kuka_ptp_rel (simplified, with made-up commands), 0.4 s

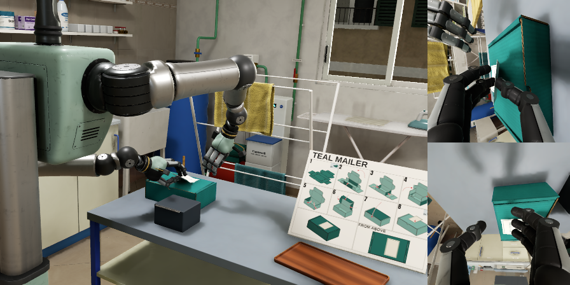R joints 100 26 -125 67 -43 30 -35, 686 -161 147, 9 37 -93, -100 7 -6, 45, tips 0 -32 145, 23 30 147, 0 30 146, -23 31 147. L joints 16 18 -57 105 19 -45 23, 586 -56 108, 80 -38 -46, -42 17 -89, 0, tips 0 2 143, 23 -22 146, 0 -11 145, -23 -23 146. Torso joints 838. Base. Camera -708 -869 639, 86 44 -25, 47 -88 5

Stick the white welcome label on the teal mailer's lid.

R: PTP_REL {A1 -1.43, A2 -8.09, A3 -0.28, A4 -6.16, A5 -1.78, A6 0.33, A7 1.95}
R: GRIP(44.9)
L: PTP_REL {A1 0.85, A2 -0.87, A3 -1.49, A4 -0.79, A5 1.44, A6 -0.32, A7 -0.25}
